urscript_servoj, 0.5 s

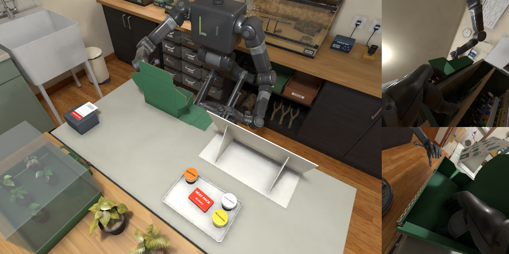R joints 57 25 -50 83 78 -77 -44, 507 -55 817, 1 0 -100, 7 100 1, 63, tips 15 8 124, 21 87 125, 4 84 125, -12 86 122, -28 88 109. L joints -7 29 6 74 144 -81 -130, 365 263 742, 60 -73 -33, -1 40 -92, 77, tips 15 -1 124, 21 -92 125, 4 -93 125, -12 -93 122, -28 -93 108. Torso joints 249. Base. Camera 1211 633 1660, -55 -37 -75, -57 82 1
servoj([0.9897, 0.4290, -0.8726, 1.4462, 1.3631, -1.3368, -0.7766]) # right
rq_move(88) # right
set_thumb([0.015, 0.008, 0.124]) # right
set_index([0.021, 0.087, 0.125]) # right
set_middle([0.004, 0.084, 0.125]) # right
set_ring([-0.012, 0.086, 0.122]) # right
set_little([-0.028, 0.088, 0.109]) # right
servoj([-0.1159, 0.4995, 0.1021, 1.2988, 2.5087, -1.4207, -2.2676]) # left
rq_move(50) # left
set_thumb([0.015, -0.001, 0.124]) # left
set_index([0.021, -0.092, 0.125]) # left
set_middle([0.004, -0.093, 0.125]) # left
set_ring([-0.012, -0.093, 0.122]) # left
set_little([-0.028, -0.093, 0.108]) # left
set_torso([0.249])
set_base([0.000, 0.000, 0.0000])

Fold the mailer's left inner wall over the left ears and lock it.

servoj([0.9812, 0.4268, -0.8827, 1.4339, 1.3548, -1.3353, -0.7828]) # right
rq_move(94) # right
set_thumb([0.016, 0.011, 0.124]) # right
set_index([0.021, 0.083, 0.125]) # right
set_middle([0.003, 0.090, 0.126]) # right
set_little([-0.028, 0.087, 0.109]) # right
servoj([-0.0221, 0.4502, 0.0862, 1.1830, 2.4901, -1.4527, -2.3213]) # left
rq_move(98) # left
set_thumb([0.015, -0.010, 0.124]) # left
set_index([0.021, -0.082, 0.125]) # left
set_middle([0.004, -0.084, 0.125]) # left
set_ring([-0.012, -0.084, 0.122]) # left
set_little([-0.028, -0.084, 0.109]) # left
set_base([0.000, 0.000, 0.0002])
